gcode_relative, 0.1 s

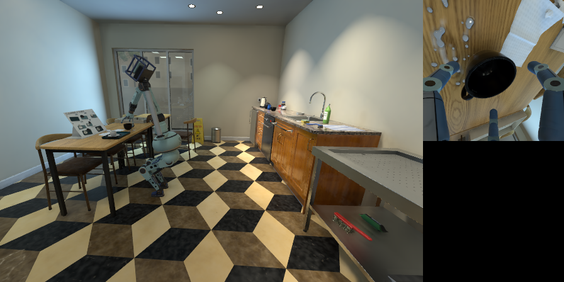R 428 -217 87, 40 -15 -90, 86 -28 43, 132, tips 0 -74 146, 64 37 147, -64 37 147. Base. Camera -691 1984 493, 2 -96 -27, -100 -3 2

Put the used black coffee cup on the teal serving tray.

G91 G1 X1.3 Y-0.9 Z-9.5 A0.0 B0.0 C0.0 S128.8
M100 (thumb) 0.0 2.7 -0.1
M100 (index) -2.3 -1.2 0.1
M100 (middle) 2.5 -1.8 0.7
